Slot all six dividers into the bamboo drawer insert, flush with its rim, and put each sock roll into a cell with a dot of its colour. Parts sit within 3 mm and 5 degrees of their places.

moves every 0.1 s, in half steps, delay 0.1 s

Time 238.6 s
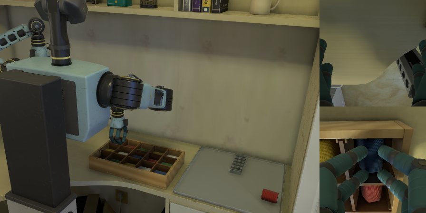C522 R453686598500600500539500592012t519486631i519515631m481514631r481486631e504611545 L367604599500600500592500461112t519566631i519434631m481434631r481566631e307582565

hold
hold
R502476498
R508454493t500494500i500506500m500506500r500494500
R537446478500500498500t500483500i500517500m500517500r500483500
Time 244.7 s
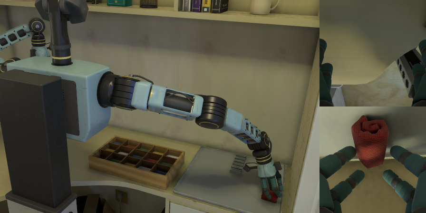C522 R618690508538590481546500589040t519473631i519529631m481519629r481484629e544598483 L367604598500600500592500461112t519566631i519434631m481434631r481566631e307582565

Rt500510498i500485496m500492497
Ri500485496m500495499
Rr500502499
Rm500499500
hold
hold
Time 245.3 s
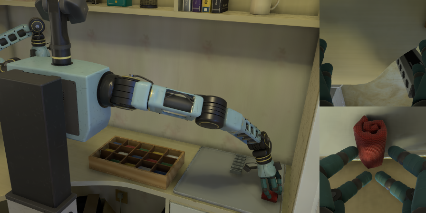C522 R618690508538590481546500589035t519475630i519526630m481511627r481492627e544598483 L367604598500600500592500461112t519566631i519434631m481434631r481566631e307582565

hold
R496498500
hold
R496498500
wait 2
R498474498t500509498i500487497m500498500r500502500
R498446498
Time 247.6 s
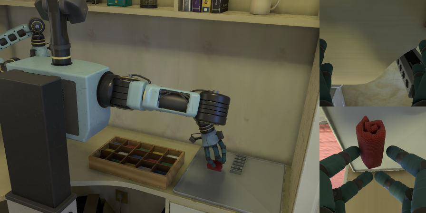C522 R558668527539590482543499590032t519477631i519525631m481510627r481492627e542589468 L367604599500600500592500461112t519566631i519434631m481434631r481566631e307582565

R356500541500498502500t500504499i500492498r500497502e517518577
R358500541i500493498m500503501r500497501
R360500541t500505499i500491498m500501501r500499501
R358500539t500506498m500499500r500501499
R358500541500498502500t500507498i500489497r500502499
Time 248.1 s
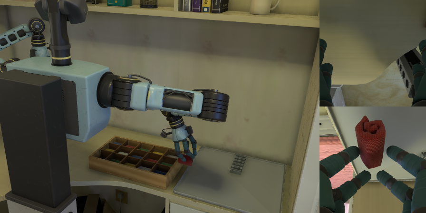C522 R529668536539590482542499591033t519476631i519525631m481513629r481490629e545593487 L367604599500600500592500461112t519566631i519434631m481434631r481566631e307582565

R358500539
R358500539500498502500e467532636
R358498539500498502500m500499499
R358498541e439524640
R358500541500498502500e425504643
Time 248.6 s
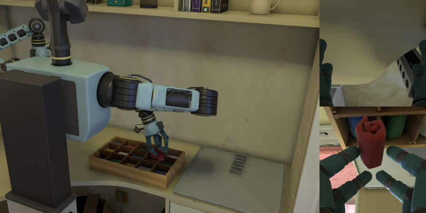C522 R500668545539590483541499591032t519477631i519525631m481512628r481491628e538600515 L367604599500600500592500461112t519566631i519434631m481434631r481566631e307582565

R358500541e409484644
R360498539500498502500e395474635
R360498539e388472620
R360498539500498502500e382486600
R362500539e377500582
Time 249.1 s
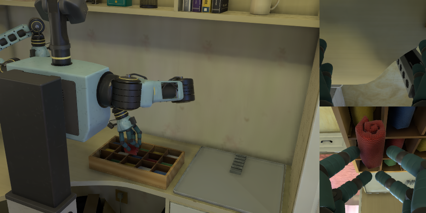C522 R471667555540590483540500592032t519477631i519525631m481511627r481491628e516597542 L366604599500600500592500461112t519566631i519434631m481434631r481566631e307582565

R364498539500498502500e374508566
R370500537e377494554
R396504529e396492539
R425510519
R459516511
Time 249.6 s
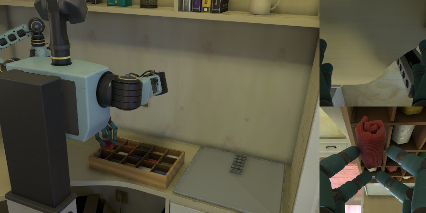C522 R445668562540590483539500592032t519477631i519525631m481511627r481491628e493597553 L366605599500600500592500461112t519566631i519434631m481434631r481566631e307582565

R480520503
R492516501
hold
R500502498500498502500
hold
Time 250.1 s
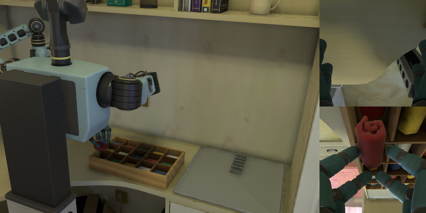C522 R441671564539590483539500592032t519477631i519525631m481511627r481491628e490598553 L367604599500600500592500461112t519566631i519434631m481434631r481566631e307582565

hold
hold
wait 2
R504500496
hold
hold
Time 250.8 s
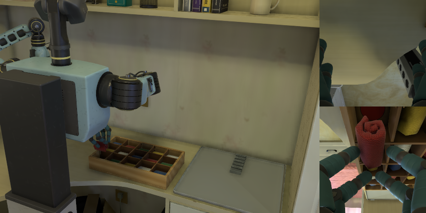C522 R441671564539591484538500592032t519477631i519525631m481511627r481491628e491598553 L366604599500600500592500461112t519566631i519434631m481434631r481566631e307582565

hold
hold
R502516498
R502534498
R500548498
R500552498
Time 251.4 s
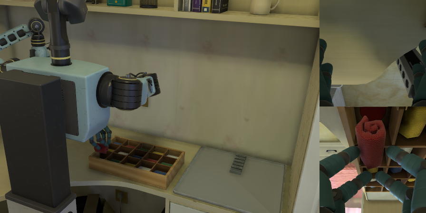C522 R442675564539591483538501592032t519477631i519525631m481511627r481491628e490600553 L366604599500600500592500461112t519566631i519434631m481434631r481566631e307582565

R500544496
R502534498502500500500t500505499i500491498r500501500
R502520498t500502500i500497500
R502510498t500499500i500501500m500501500r500499500
Rt500497500i500503500m500503500r500496500
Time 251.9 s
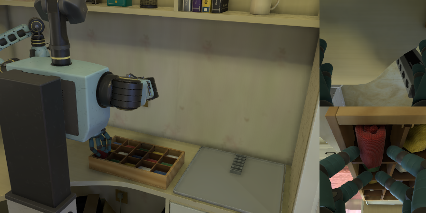C522 R442682563539590484538500592034t519476631i519526631m481511627r481492628e488604552 L366604599500600500592500461112t519566631i519434631m481434631r481566631e307582565

Rt500495500i500505500m500506501r500494501
Rt500494500i500506500m500513502r500484502
Rt500497500m500513503r500484503
Ri500505500m500511502r500487502
Ri500505500
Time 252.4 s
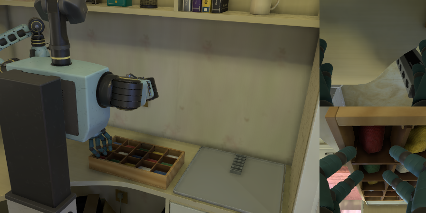C522 R441682563539591484538500592041t519472631i519529631m481525630r481475630e488604552 L367604599500600500592500461112t519566631i519434631m481434631r481566631e307582565

Ri500506500m500504501r500496501
Rt500497501
Ri500507501
hold
Rt500496501i500508501
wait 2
R508480495t500483500i500521500m500512500r500488500
R522462493t500471498i500533498m500519500r500481500
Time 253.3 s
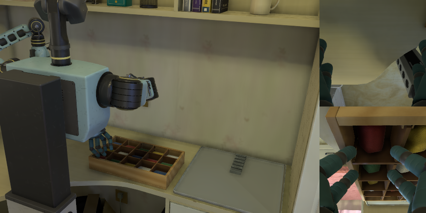C522 R442681563539591484538500592046t519470631i519532631m481531631r481469631e489604552 L366604599500600500592500461112t519566631i519434631m481434631r481566631e307582565

R555456486t500469497i500535496m500517500e558466494
R591462478t500491499i500509499e583460485
R616472472t500504501i500493501e604458471
R628478470t500508502i500488502
R632480469t500505501
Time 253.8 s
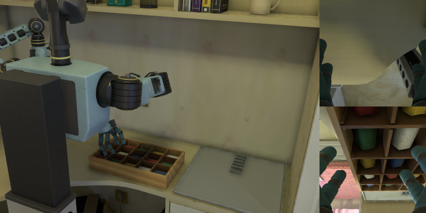C522 R459674560539591485538499592086t519450631i519552631m481547631r481453631e506596548 L367604599500600500592500461112t519566631i519434631m481434631r481566631e307582565

R634482469r500499500
R634482469
R634482467e597464418
R634482467e588462410
R634484467e584462400
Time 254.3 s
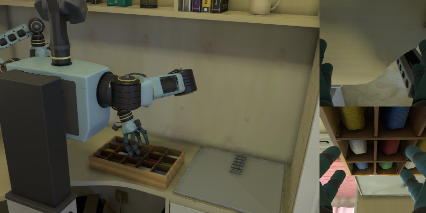C522 R487671554539591484538500592081t519452631i519549631m481548631r481452631e528588532 L367605599500600500592500461112t519566631i519434631m481434631r481566631e307582565

R634484469e573470393
R634484469e565470388
R634482469
R634482469e544492379
R634484467e538506369
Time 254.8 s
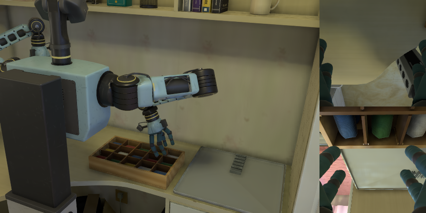C522 R515667548538591484538500592081t519452631i519549631m481548631r481452631e542583508 L367604599500600500592500461112t519566631i519434631m481434631r481566631e307582564

R636484467
R636484467
R636482469
R634482469
R634482469
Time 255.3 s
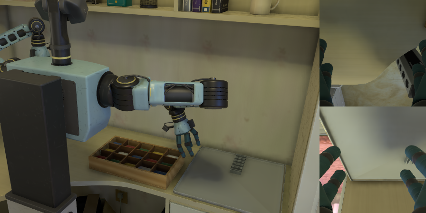C522 R543664542538591484538500592081t519452631i519549631m481548631r481452631e545585484 L367604598500600500592500461112t519566631i519434631m481434631r481566631e307582565

R636482469
R636484467
R634484467
R628484470
R610486473
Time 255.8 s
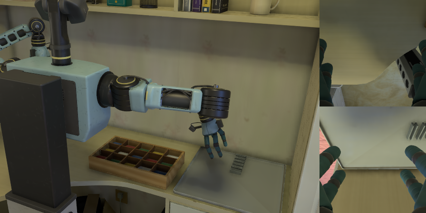C522 R570660536538591484538500592081t519452631i519549631m481548631r481452631e544586472 L367604598500600500592500461112t519566631i519434631m481434631r481566631e307582565

R585488480
R551492487
R526494492
hold
hold
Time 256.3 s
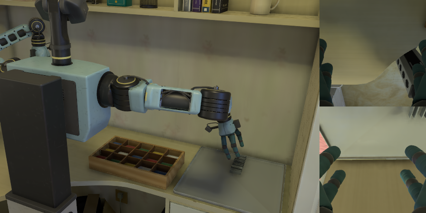C522 R581659533539591484538500592081t519452631i519549631m481548631r481452631e543586471 L367604598500600500592500461112t519566631i519434631m481434631r481566631e307582565

hold
hold
hold
hold
R496500500
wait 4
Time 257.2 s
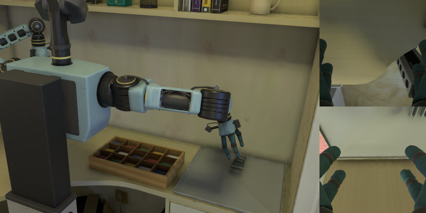C522 R581659534539591484538500592081t519452631i519549631m481548631r481452631e543586471 L367604598500600500592500461112t519566631i519434631m481434631r481566631e307582565

hold
hold
hold
hold
hold
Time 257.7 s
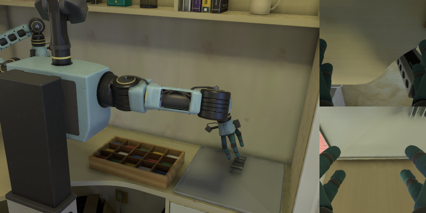C522 R581659534539591484538500592081t519452631i519549631m481548631r481452631e543586471 L367604598500600500592500461112t519566631i519434631m481434631r481566631e307582565

hold
hold
hold
hold
hold
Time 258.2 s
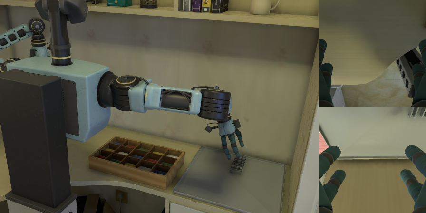C522 R581659534539591484538500592081t519452631i519549631m481548631r481452631e543586471 L367604598500600500592500461112t519566631i519434631m481434631r481566631e307582565

done
